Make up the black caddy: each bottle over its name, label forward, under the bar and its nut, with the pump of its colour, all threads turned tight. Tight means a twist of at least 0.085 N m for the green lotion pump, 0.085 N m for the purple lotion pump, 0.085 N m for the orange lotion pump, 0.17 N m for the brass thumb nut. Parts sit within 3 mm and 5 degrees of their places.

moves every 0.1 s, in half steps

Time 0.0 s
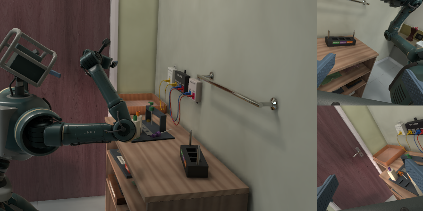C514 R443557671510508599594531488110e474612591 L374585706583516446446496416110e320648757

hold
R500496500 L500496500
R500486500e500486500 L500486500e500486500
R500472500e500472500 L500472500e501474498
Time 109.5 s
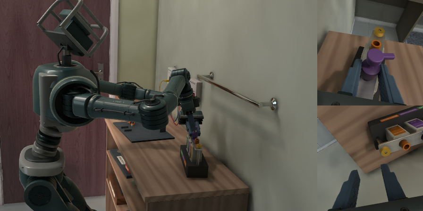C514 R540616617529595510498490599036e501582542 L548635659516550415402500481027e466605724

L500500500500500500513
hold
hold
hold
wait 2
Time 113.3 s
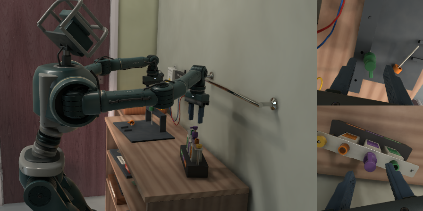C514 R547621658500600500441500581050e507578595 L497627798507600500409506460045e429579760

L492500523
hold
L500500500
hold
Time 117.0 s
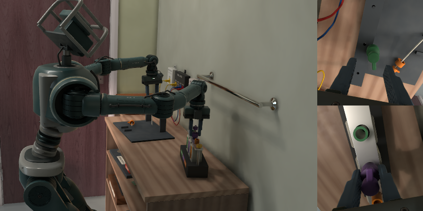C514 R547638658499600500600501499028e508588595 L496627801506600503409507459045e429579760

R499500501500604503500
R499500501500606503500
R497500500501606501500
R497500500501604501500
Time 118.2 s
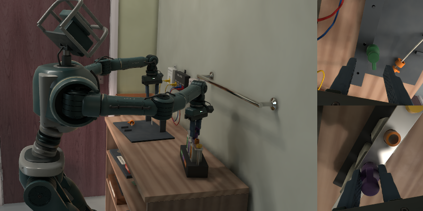C514 R547638658499600500426499433028e507589596 L496627801506600503409507459045e429579760

R501500501501606499500
R501500501501604501500
R500500500501604501500e500512503
R500500500500598500500
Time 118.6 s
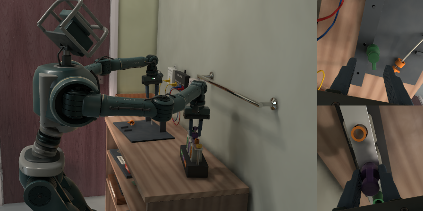C514 R547638658499600500400499505028e507591596 L496627801506600503409507459045e429579760

R500500500500562500500
hold
R500500500501504499500
hold
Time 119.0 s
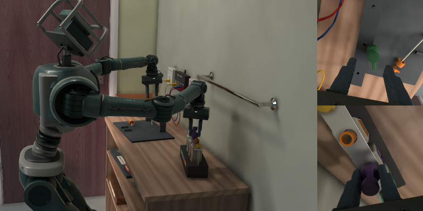C514 R547638658500600500403500523028e507591596 L496627801506600503409507459045e429579760

hold
R501498501500498500535
R501498501500492500500
R500496500500468500500
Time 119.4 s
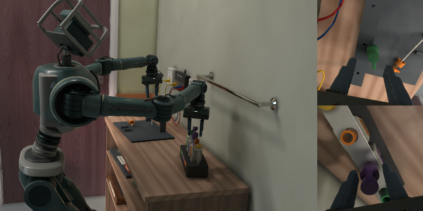C514 R547638658499600500402500517045e507591596 L496627801506600503409507459045e429579760

R499496499500438500500
R500496500500414500500
R500496500500400500500
R500498500500394500500
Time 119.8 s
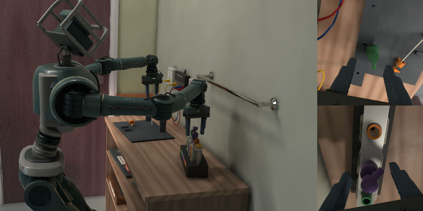C514 R547637658499600500412499453063e507590596 L496627801506600503409507459045e429579760

R500500500500396500500
R500500500500394500500
R500500500500394500500
R500500500500396500500
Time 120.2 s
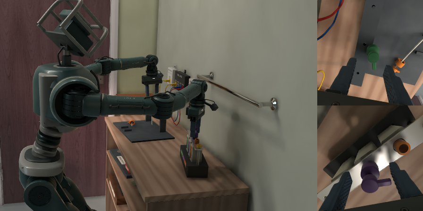C514 R547637658499600499472499404063e507589596 L496627801506600503409507459045e429579760

R500500500500396500500
R500500500501396499500
R500500500501398499500
R500500500499394499500
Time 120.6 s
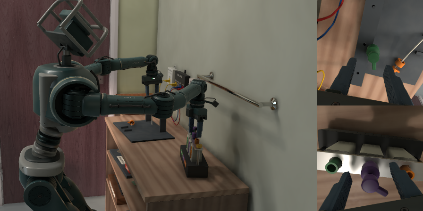C514 R547637658499600500548500412063e508588595 L496627801506600503409507459045e429579760

R500500500499396499500
R500500500500396500500
R501500499500398500481
R500500500500406500500
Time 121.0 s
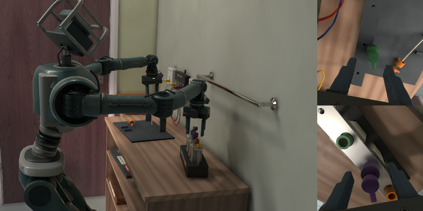C514 R547637658500600499596500471052e508587595 L496627801506600503409507459045e429579760

R500500500500420500467
R500504500500446500500
R500508500500476500500
R500508500500502500500
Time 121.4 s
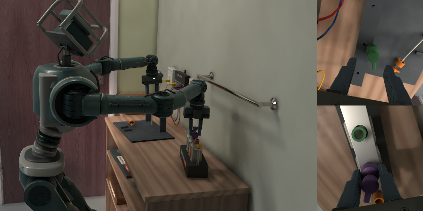C514 R547637658500600500600500503028e508587595 L496627801506600503409507459045e429579760

R500508500500524500500
R500508500500556500500
R500508500500584500495
R500508500500598500500
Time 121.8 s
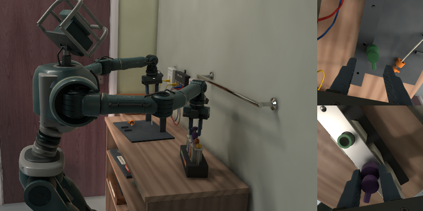C514 R547637658500600499591500458028e508587595 L496627801506600503409507459045e429579760

R500508500500602500500
R500508500500600500500
R500508500500598500500
R500508500501600501500
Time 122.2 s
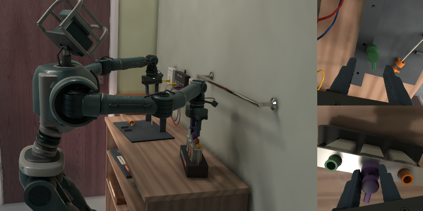C514 R547637658500600499539499408028e507587595 L496627801506600503409507459045e429579760

R500508500501602501500e500512500
R500508500500602500500e499516501
R500508500501602501500
R500508500501600501500
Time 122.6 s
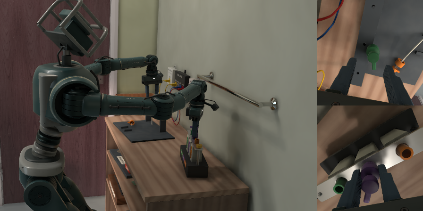C514 R547637658499600499467499406028e507589596 L496627801506600503409507459045e429579760

R500508500501600501500
R500508500501600501500
R500508500501600501500
R500508500501600501500
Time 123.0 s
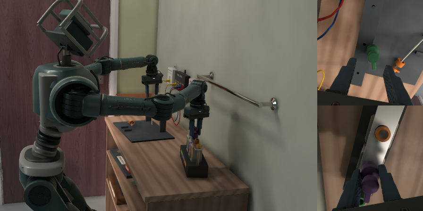C514 R547637658499600500412499452028e507590596 L496627801506600503409507459045e429579760

R499508501500602500500
R499508501500602500500
R500508500501592501500
R500508500501560501500
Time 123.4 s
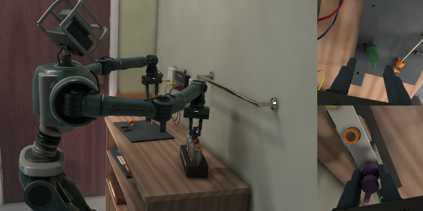C514 R547637658499600500402499519028e507591596 L496627801506600503409507459045e429579760

hold
hold
hold
R500506500500500500534
R500504500500494500500
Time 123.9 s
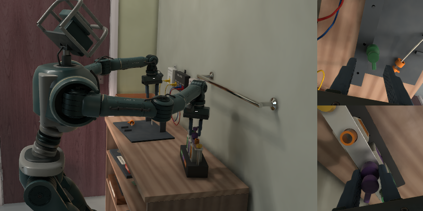C514 R547637658499600500402499522029e507591596 L496627801506600503409507459045e429579760

R500502500500470500500
R500498500501440499500
R500496500501416499500
R500496500500400500500
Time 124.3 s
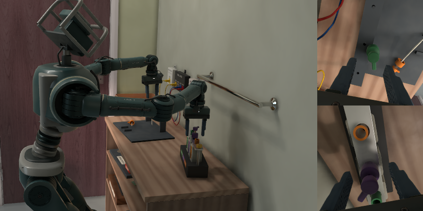C514 R547638658500600500402500481062e507591595 L496627801506600503409507459045e429579760

R500498500500394500500
R500500500500394500500
R500500500500394500500
R500500500500396500500
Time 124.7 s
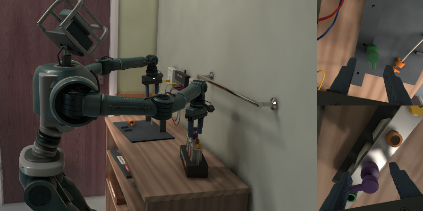C514 R547637658499600500445499416062e507589595 L496627801506600503409507459045e429579760

R500500500500396500500
R500498500500396500500
R500500500500396500500
R500500500500396500500
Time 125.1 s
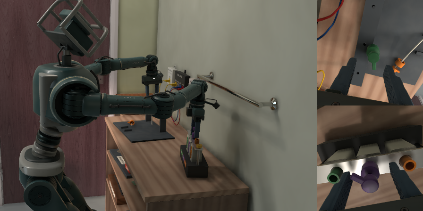C514 R547637658499600499520500402062e507588596 L496627801506600503409507459045e429579760

R500500500501394499500
R500500500501396499500
R500500500500396500500
R500500500500394500500
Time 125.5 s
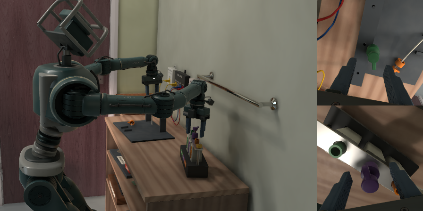C514 R547637658499600499584500446062e507587596 L496627801506600503409507459045e429579760

R500500500500394500500
R500500500500396500500
R500500500500396500500
R500500500500396500500
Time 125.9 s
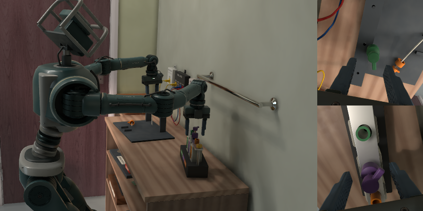C514 R547637658499600499597501523062e507587596 L496627801506600503409507459045e429579760

R500500500500396500500
R500500500500396500500
R500500500500396500500
R500500500500396500500
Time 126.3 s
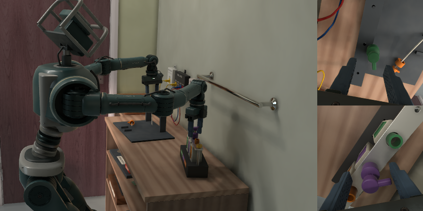C514 R547637658500600499553501585062e508586595 L496627801506600503409507459045e429579760

R500500500500394500500
R500500500500398500494
R500500500500406500500
R500502500500420500475
